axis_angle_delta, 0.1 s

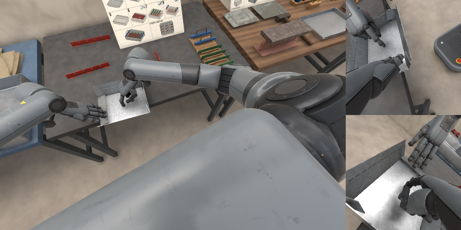R 530 -60 822, -2 -18 -98, 14 97 -18, 0, tips 36 77 94, 30 110 120, 6 40 65, -13 37 60. L 507 197 848, -6 42 -91, -12 90 42, 28, tips 58 -103 74, 33 -143 97, 6 -153 102, -22 -144 97. Base. Camera 98 -30 1459, 36 -21 -91, -50 -87 0

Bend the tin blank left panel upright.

right position: -0.5 -0.5 -1.7; rotation: -0.95 0.26 0.18 4.2; thumb: 0.0 0.0 0.0; index: -0.1 -0.8 0.3; middle: 0.0 0.0 0.0; ring: 0.0 -0.1 0.0
left position: 0.1 0.0 -0.5; rotation: 0.88 0.47 -0.06 1.5; gripper: 2.7; thumb: 0.1 0.0 0.1; index: 0.0 -0.1 0.0; middle: 0.0 0.0 -0.1; ring: 0.0 0.0 0.0
base: 0.0 0.0 0.0
